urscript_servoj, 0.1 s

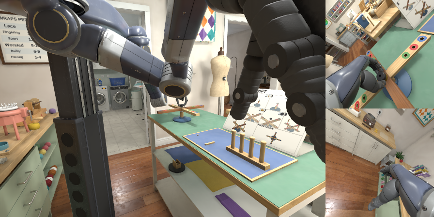R joints -26 69 57 104 -73 -89 1, 467 -394 333, 2 1 -100, 41 -91 0, 96, tips 15 -12 123, 21 106 124, 4 106 125, -13 107 122, -28 104 102. L joints 75 36 18 73 23 -91 -61, 217 681 128, 0 0 -100, -90 -44 0, 24, tips 15 -27 124, 24 -66 125, 6 -66 125, -10 -42 56, -22 -42 51. Torso joints 678. Base. Camera 409 -523 375, -27 94 -22, 96 27 -4
servoj([-0.4584, 1.2078, 0.9904, 1.8070, -1.2738, -1.5491, 0.0134]) # right
rq_move(0) # right
set_thumb([0.015, -0.012, 0.123]) # right
set_index([0.021, 0.106, 0.124]) # right
set_middle([0.004, 0.106, 0.125]) # right
set_ring([-0.013, 0.107, 0.122]) # right
set_little([-0.028, 0.104, 0.102]) # right
servoj([1.3148, 0.6320, 0.3121, 1.2798, 0.3976, -1.5944, -1.0723]) # left
rq_move(192) # left
set_thumb([0.015, -0.027, 0.124]) # left
set_index([0.024, -0.066, 0.125]) # left
set_middle([0.006, -0.066, 0.125]) # left
set_ring([-0.010, -0.042, 0.056]) # left
set_little([-0.022, -0.042, 0.051]) # left
set_torso([0.678])
set_base([0.000, 0.000, 0.0000])

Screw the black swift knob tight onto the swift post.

servoj([-0.4566, 1.2076, 0.9913, 1.8050, -1.2727, -1.5477, 0.0138]) # right
servoj([1.3742, 0.7242, 0.2700, 1.1310, 0.4618, -1.7033, -1.3119]) # left
rq_move(232) # left
set_thumb([0.015, -0.043, 0.119]) # left
set_index([0.023, -0.059, 0.123]) # left
set_middle([0.006, -0.058, 0.122]) # left
set_ring([-0.011, -0.043, 0.056]) # left
set_base([0.000, 0.000, -0.0005])
